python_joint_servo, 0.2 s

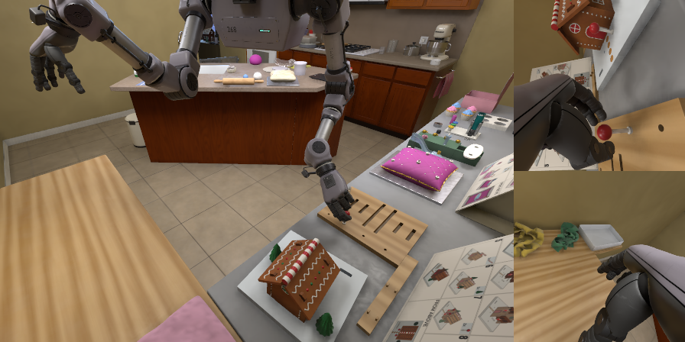R joints 43 -15 93 -54 -115 53, 550 -274 458, 9 2 -100, 23 -97 0, 96, tips 15 -12 123, 26 105 124, 5 106 125, -16 106 122, -40 102 103. L joints -37 7 95 -68 -44 52, 221 426 65, -9 67 -74, -97 -21 -7, 32, tips 15 -23 124, 23 -70 125, 5 -70 125, -11 -40 66, -27 -37 59. Torso joints 681. Base. Camera 855 456 630, -71 -40 -57, -48 88 -1
right.servo_j([0.750, -0.261, 1.632, -0.947, -2.005, 0.933])
right.gripper.move(0.096)
right.move_thumb(0.015, -0.012, 0.123)
right.move_index(0.026, 0.105, 0.124)
right.move_middle(0.005, 0.106, 0.125)
right.move_ring(-0.016, 0.106, 0.122)
right.move_little(-0.040, 0.102, 0.103)
left.servo_j([-0.651, 0.129, 1.650, -1.179, -0.763, 0.900])
left.gripper.move(0.032)
left.move_thumb(0.015, -0.023, 0.124)
left.move_index(0.023, -0.070, 0.125)
left.move_middle(0.005, -0.070, 0.125)
left.move_ring(-0.011, -0.040, 0.066)
left.move_little(-0.027, -0.037, 0.059)
torso.move(0.681)
base.move(0.000, 0.000, 0.000)

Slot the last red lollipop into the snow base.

left.servo_j([-0.647, 0.129, 1.639, -1.185, -0.758, 0.910])
left.move_thumb(0.015, -0.024, 0.124)
left.move_index(0.023, -0.069, 0.125)
